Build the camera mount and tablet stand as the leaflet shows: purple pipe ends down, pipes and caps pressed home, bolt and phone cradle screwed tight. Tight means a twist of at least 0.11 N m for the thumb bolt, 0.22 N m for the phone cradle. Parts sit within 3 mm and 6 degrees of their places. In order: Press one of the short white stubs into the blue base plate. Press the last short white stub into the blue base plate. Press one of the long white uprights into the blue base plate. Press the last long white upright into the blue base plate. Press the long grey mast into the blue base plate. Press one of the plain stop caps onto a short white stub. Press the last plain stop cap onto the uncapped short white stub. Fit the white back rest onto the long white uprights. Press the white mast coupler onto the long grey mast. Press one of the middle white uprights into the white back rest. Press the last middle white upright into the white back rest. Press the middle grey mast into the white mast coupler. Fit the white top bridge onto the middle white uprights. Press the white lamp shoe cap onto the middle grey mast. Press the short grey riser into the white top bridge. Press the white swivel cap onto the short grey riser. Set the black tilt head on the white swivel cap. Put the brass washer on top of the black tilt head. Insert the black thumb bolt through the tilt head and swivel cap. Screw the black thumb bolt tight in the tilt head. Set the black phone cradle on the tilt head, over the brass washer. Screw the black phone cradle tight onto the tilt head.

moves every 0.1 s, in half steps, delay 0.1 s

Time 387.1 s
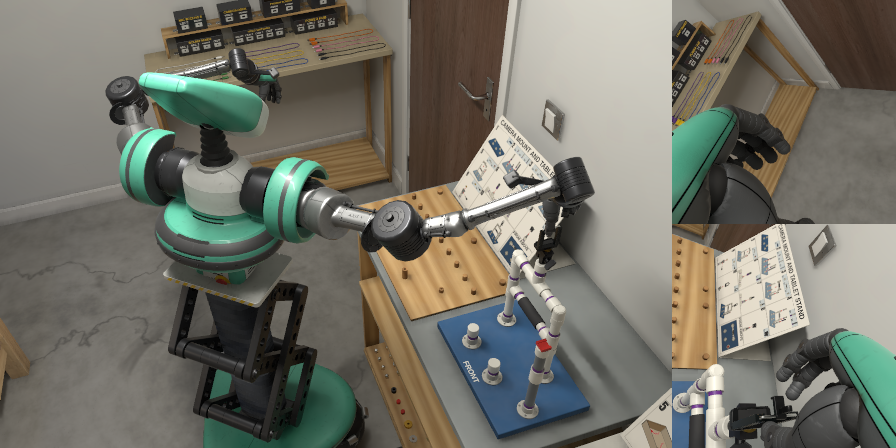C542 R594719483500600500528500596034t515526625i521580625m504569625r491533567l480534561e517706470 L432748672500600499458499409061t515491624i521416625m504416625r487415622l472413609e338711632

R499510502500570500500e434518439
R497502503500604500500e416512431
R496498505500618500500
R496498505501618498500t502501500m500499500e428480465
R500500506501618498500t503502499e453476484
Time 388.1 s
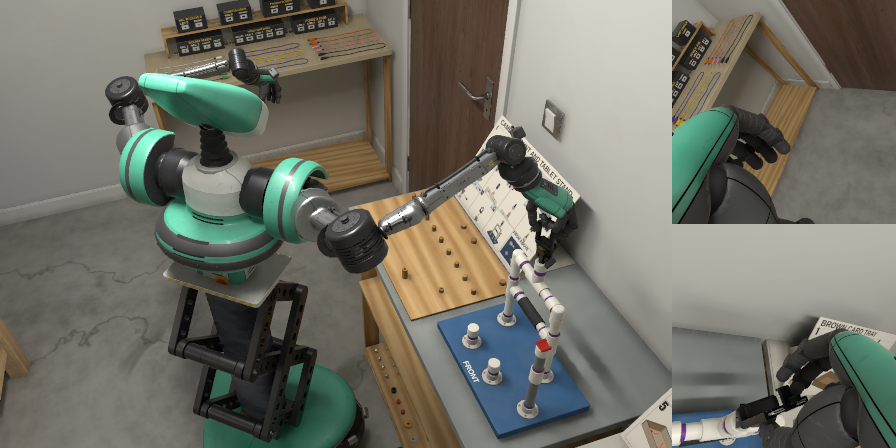C542 R594721484500600501592501462032t517527624i521580625m504568625r491533567l480534561e497696459 L432748672500600499458500409061t515491624i521416625m504416625r487415622l472413609e338711632

R506500502499618502500
R506500502499620502500
R506500500497620501500
R504502499497610501500e575494589
R501504498499592502500e553480592
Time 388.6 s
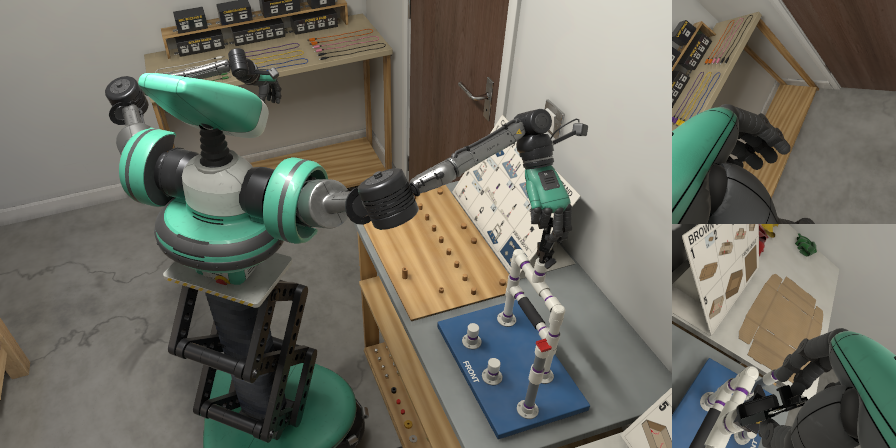C542 R596721485500600500503500400032t517528624i521580625m503568625r491533567l480534561e518687482 L432748672500600499458500409061t515491624i521416625m504416625r487415622l472413609e338711632

R499502497499578502500e538472598
R500500500499566502500e535482601
R502498501500540500500e523492567
hold
R500500500500502500500
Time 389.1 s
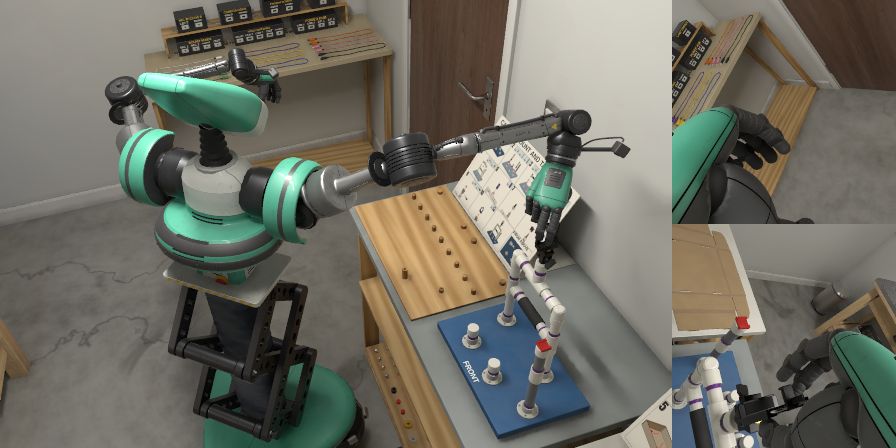C542 R596721485500600500450500414031t518528624i521580625m503568625r491533567l480534561e525683501 L432748672500600499458499409061t515491624i521416625m504416625r487415622l472413609e338711632

hold
hold
hold
R499498502500482500500e482478498
R499494502500466500500
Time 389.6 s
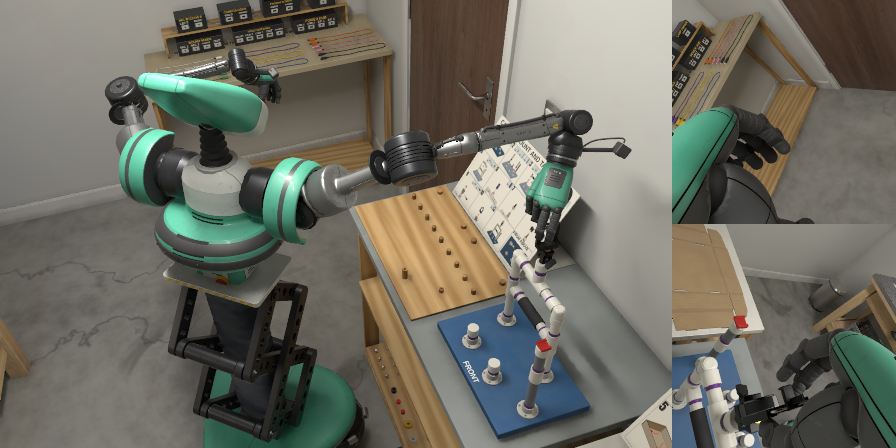C542 R596721484500600500449500414031t518528624i521580625m503568625r491533567l480534561e525683501 L432748672500600499458500409061t515491624i521416625m504416625r487415622l472413609e338711632

R498482499500466500500t497498501m501501501
R500472500501474498500t497498500
R500468500500478500500
R501470503500472500500
R501480504500438500500
